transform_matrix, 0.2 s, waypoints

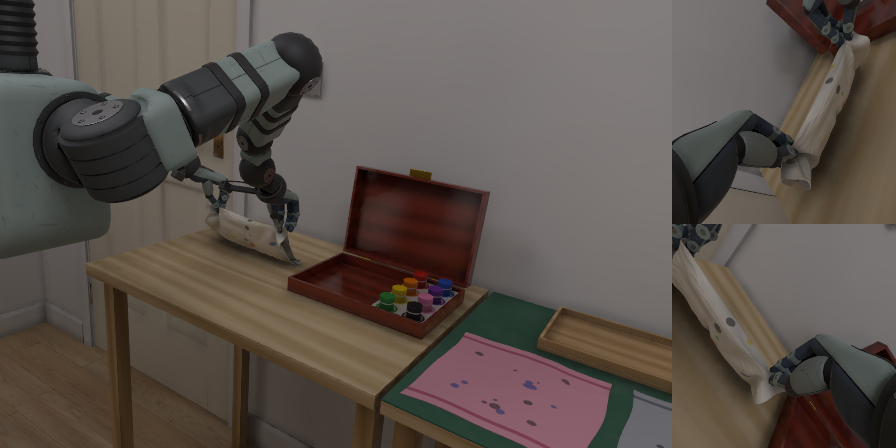R 576 -25 96, 19 4 -98, 96 22 19, 0, tips 12 33 104, 18 42 106, 3 40 105, -11 39 102. L 567 172 95, 17 -7 -98, -90 40 -19, 0, tips 14 -37 104, 19 -43 106, 3 -38 105, -10 -38 102. Base. Camera -276 -797 470, 77 56 -30, 61 -79 8
right matrix: -0.226 0.956 0.190 0.576 0.974 0.222 0.041 -0.025 -0.003 0.194 -0.981 0.096; gripper: 0.000; thumb: 0.012 0.033 0.104; index: 0.018 0.042 0.106; middle: 0.003 0.040 0.105; ring: -0.011 0.039 0.102
left matrix: -0.403 -0.898 0.174 0.567 -0.915 0.397 -0.074 0.172 -0.003 -0.189 -0.982 0.095; gripper: 0.000; thumb: 0.014 -0.037 0.104; index: 0.019 -0.043 0.106; middle: 0.003 -0.038 0.105; ring: -0.010 -0.038 0.102
base: 0.000 0.000 0.000

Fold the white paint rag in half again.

right matrix: -0.222 0.935 0.276 0.539 0.975 0.214 0.057 -0.026 -0.006 0.282 -0.959 0.075; thumb: 0.020 0.073 0.076; index: 0.015 0.016 0.090; middle: 0.005 0.027 0.097
left matrix: -0.366 -0.894 0.260 0.529 -0.931 0.350 -0.108 0.169 0.005 -0.281 -0.960 0.074; thumb: 0.019 -0.076 0.076; index: 0.015 -0.015 0.089; middle: 0.005 -0.025 0.097; ring: -0.010 -0.039 0.102
